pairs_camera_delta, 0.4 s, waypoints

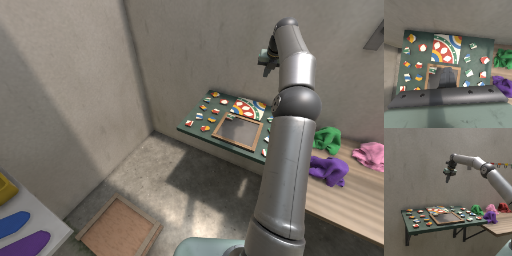R 358 -262 764, 12 39 91, 96 20 -21, 0. Camera 665, 0 -72 -70

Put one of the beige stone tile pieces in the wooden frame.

position x=-21 y=-2 z=+48 rotation rx=+7.0 ry=+6.1 rz=+24.0 grip=+73
